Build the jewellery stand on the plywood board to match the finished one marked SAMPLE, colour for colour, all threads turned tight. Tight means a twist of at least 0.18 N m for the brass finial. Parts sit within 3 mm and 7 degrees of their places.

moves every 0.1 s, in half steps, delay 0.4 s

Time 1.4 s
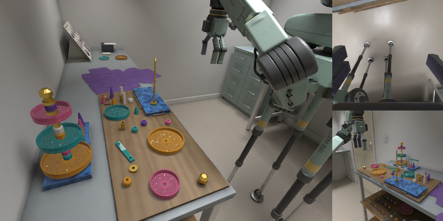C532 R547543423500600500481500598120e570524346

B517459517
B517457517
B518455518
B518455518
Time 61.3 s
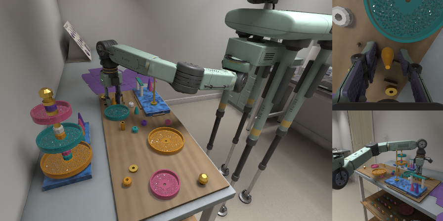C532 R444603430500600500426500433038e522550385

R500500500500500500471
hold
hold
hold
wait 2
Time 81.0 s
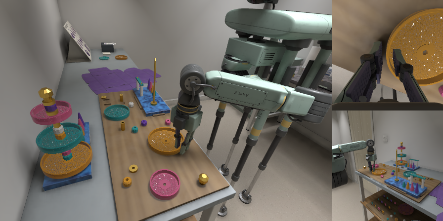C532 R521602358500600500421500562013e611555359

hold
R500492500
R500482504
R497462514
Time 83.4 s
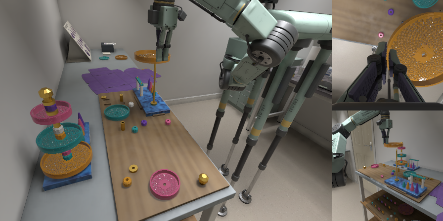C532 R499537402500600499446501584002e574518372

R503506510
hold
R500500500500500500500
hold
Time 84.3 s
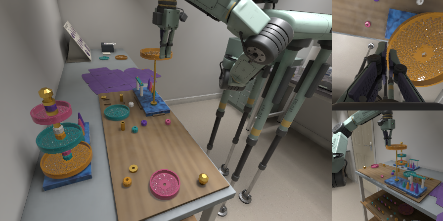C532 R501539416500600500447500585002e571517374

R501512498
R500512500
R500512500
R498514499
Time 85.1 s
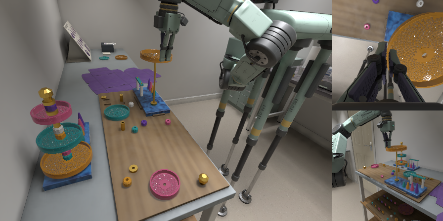C532 R502542416496600499447499585002e573518372

R502504501
R501504503
R499504504
hold
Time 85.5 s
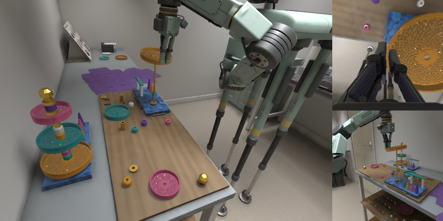C532 R501544416497600499447499585003e573519371

R500500500500500500500
R500500500
hold
hold
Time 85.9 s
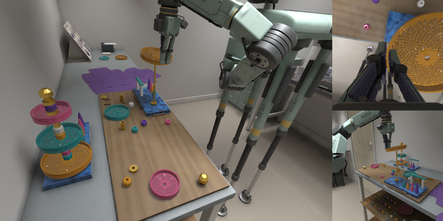C532 R502544416496600499447499584003e573519371

hold
hold
R497494503499502497500
R497486503
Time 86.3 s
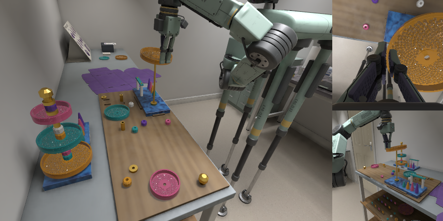C532 R502544416496600500446498584003e573519371

R499478502
R500480500
R500486500
hold
R500498500
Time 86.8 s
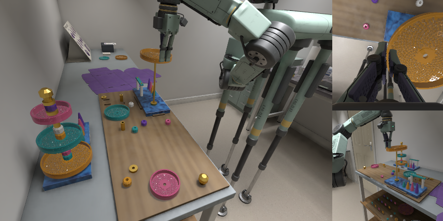C532 R501542416497600499447499585002e572519372

hold
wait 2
R498500499
R495504496501498498500
R496506494
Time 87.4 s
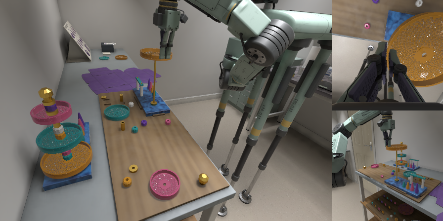C532 R501540416497600499447499585002e572517373

R497510497
R501510498500500500500
R500512500
R498512499
R498512499
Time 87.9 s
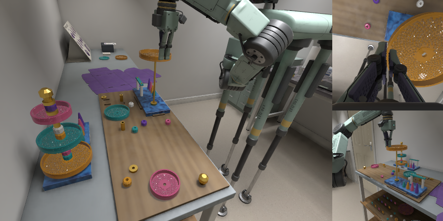C532 R500541415498600499446500584002e571518373

R498510499
R498508499
R501506498
R502502501
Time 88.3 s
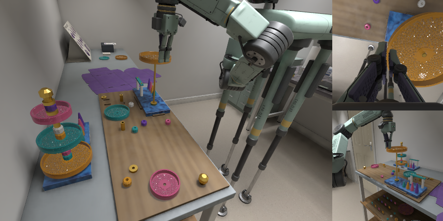C532 R500543415499600499447500585002e571519372

hold
R501502503
R499502504
R497504501
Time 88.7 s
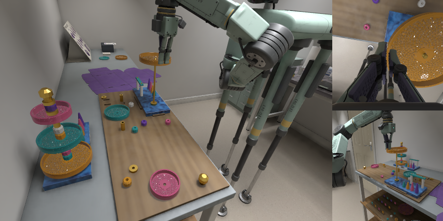C532 R500545415498600500447499585002e571520372

R498506499
R498508499
hold
R500500500500500500500
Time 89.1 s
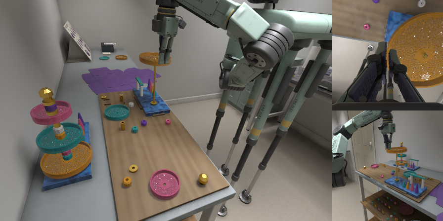C532 R501545415498600499446500584002e572520372

hold
R497500501
hold
hold
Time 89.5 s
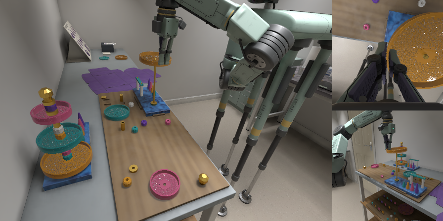C532 R501545415498600500447499585002e572520371

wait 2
R499498502496498499500
R500494500493498495500
R500496500493500495500
R499502497
hold
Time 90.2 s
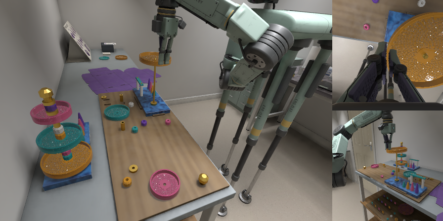C532 R501545415498600500447499585002e571520371

R503500499
hold
R502500501
R501500503
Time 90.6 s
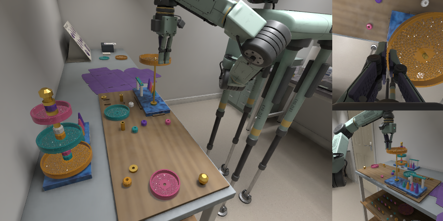C532 R500545415501600496447504585002e570518373

R499500502
R497502501
R498506499
R501506498
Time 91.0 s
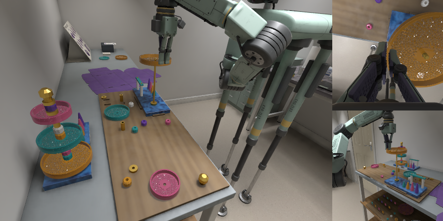C532 R501545415501600496447504584002e570518373

hold
hold
R500514500
R500532500
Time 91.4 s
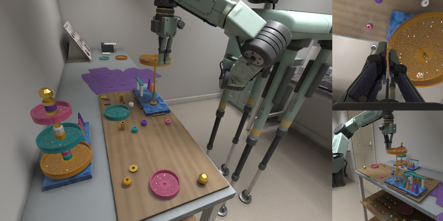C532 R500545416501600496447504584002e570519373

R500556500
R500572500
R500588500e508532479
R500598500e508534479
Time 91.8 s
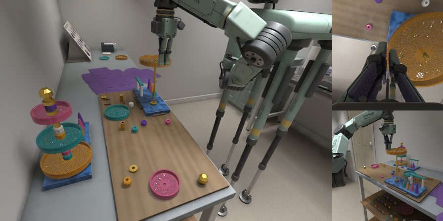C532 R501547415501600496447504585002e570519372

R500602500
R500598500
R500596500
R500588500
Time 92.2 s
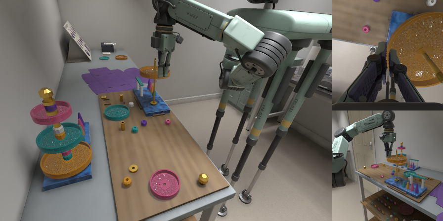C532 R501561415501600496447504584002e571525368

R500574500
R500556500
R502536501e501508496
R500522500
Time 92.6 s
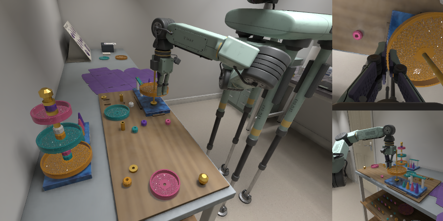C532 R500581415501600496447504584002e571533364

R501508498
hold
hold
hold
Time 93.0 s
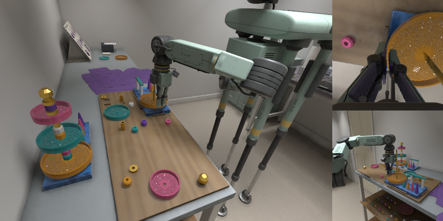C532 R501594416501600496447504584002e571538362

R500502500498500499534
hold
hold
hold
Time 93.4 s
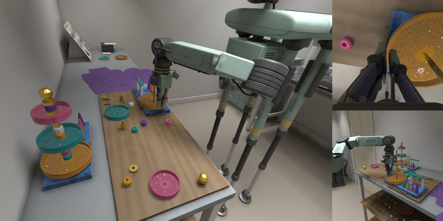C532 R501595415501600496447503585002e571538362

hold
hold
hold
hold
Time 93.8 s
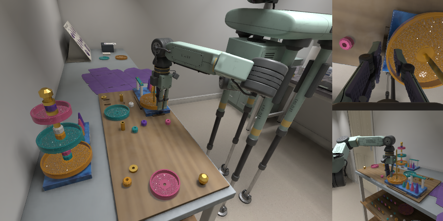C532 R501595415501600496447504584025e571538362

R500494500
R498482499
R492474488498498506500
R479470471494494511500
R469476452489492517500
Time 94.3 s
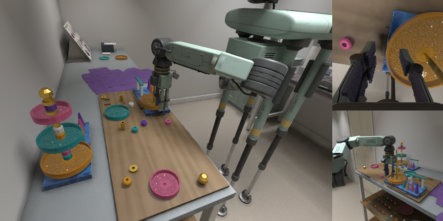C532 R501595415501600496447504585040e571538362

R460486441485490522500
R454498434484486526500e516528487
R456504435483486528500e510538484
R455510437481486527500
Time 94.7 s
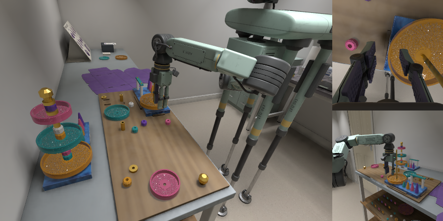C532 R499591413497600494445504583040e572536362

R457512437480486527500
R458516435480486525500
R456520435481486523500
R461520443485490518500
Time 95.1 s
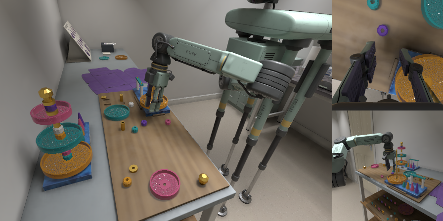C532 R490589400482597483438502578040e576540360

R471518462491494512500
R486512480
R495506492
hold
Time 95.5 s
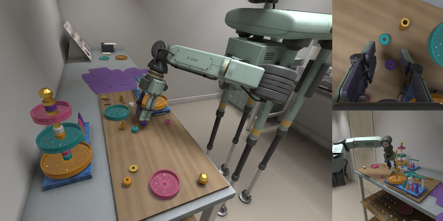C532 R481592387469590468430501571040e578541360

hold
hold
hold
R499508502500496500500
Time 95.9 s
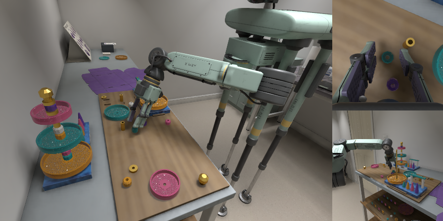C532 R477595381465587464428500570040e577543359

R499518502500492500500
R499528502500492500500
R502530501500494500500
R502524501500496500500
R500514500
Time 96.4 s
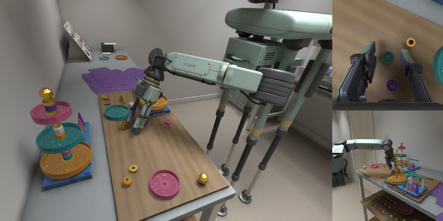C532 R477595381465587464427500569040e577543359

R500508500
hold
hold
hold
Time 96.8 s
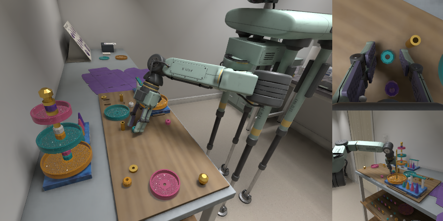C532 R477601382467586462424500565040e575544359

hold
R500500500500500500472
hold
hold
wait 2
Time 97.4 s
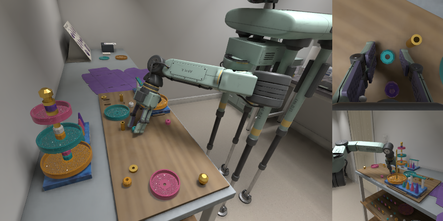C532 R477602382467587462424500565040e575545359

hold
hold
hold
R500492500
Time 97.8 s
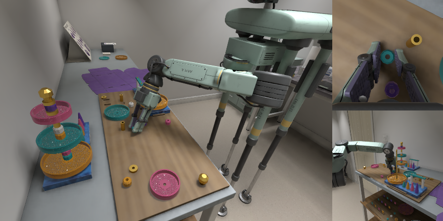C532 R477602382467587462424500565023e575545359

R501480503
R503458510500502500500
R506432519500506500500
R512412532500512500500e508468512
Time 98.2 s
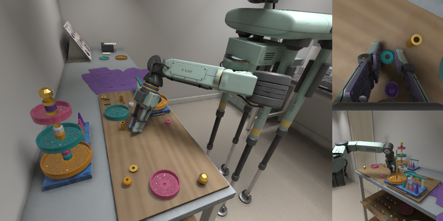C532 R477602382467587462424500565023e575545359

R515404546500516500500e507474509
R517404557498520499500e495494502
R520406563498522499500e488494504
R521410565500522500500e490482509
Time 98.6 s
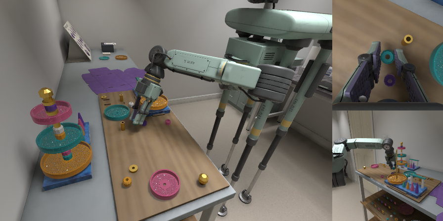C532 R478591384466586463426500567023e576541360

R522410568500524500500e493468514
R522412572501524498500e487466517
R524414575501524498500
R524416579500524500500
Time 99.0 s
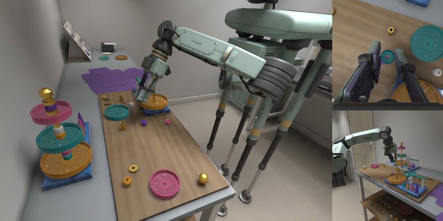C532 R482572396461586468436500577023e576538361

R526418580500522500500
R525426577500518500500
R522436572501514498500
R518454560501510498500
